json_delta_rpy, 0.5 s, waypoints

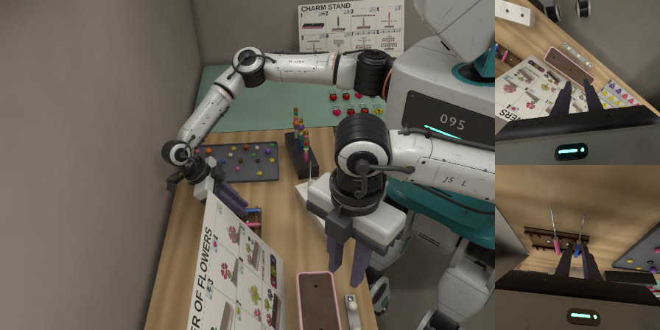R 384 -403 29, -39 41 -82, -72 -69 0, 23. L 520 20 298, 0 0 -100, 0 100 0, 30. Base. Camera 859 210 864, -48 -58 -66, -71 70 -9

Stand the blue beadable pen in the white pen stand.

{"right": {"position": {"x": 0.0, "y": 0.0, "z": -5.0}, "rotation": {"roll": -0.1, "pitch": -0.1, "yaw": -0.1}, "grip": 0.00}, "left": {"position": {"x": -0.2, "y": 0.3, "z": 0.3}}}
